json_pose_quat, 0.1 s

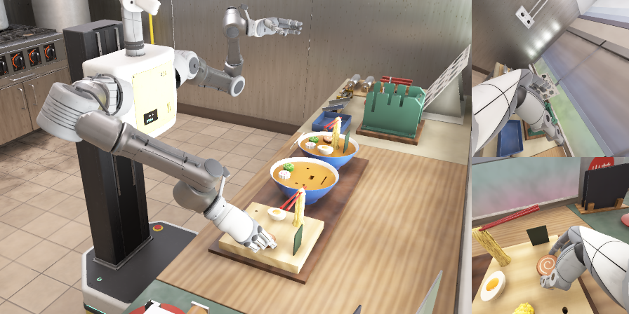R 670 -293 52, 28 61 -74, 89 -46 -4, 32, tips 13 16 134, 17 82 135, 7 47 76, -11 44 68. L 402 521 417, 99 -11 -10, -11 -99 -2, 104, tips 9 10 133, 25 -112 135, 6 -113 135, -11 -113 131. Base. Camera 1031 -1149 762, -41 79 -46, 89 46 0
{"right": {"position": [0.670, -0.293, 0.052], "rotation": [0.202, -0.801, -0.479, -0.298], "gripper": 0.032, "thumb": [0.013, 0.016, 0.134], "index": [0.017, 0.082, 0.135], "middle": [0.007, 0.047, 0.076], "ring": [-0.011, 0.044, 0.068]}, "left": {"position": [0.402, 0.521, 0.417], "rotation": [0.028, 0.739, -0.049, 0.672], "gripper": 0.104, "thumb": [0.009, 0.010, 0.133], "index": [0.025, -0.112, 0.135], "middle": [0.006, -0.113, 0.135], "ring": [-0.011, -0.113, 0.131]}, "base": [0.000, 0.000, 0.000]}

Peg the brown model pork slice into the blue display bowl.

{"right": {"position": [0.670, -0.293, 0.058], "rotation": [0.200, -0.801, -0.479, -0.299], "gripper": 0.018, "thumb": [0.014, 0.036, 0.131], "index": [0.019, 0.063, 0.131], "middle": [0.007, 0.047, 0.073], "ring": [-0.011, 0.044, 0.065]}, "left": {"position": [0.403, 0.521, 0.417]}}
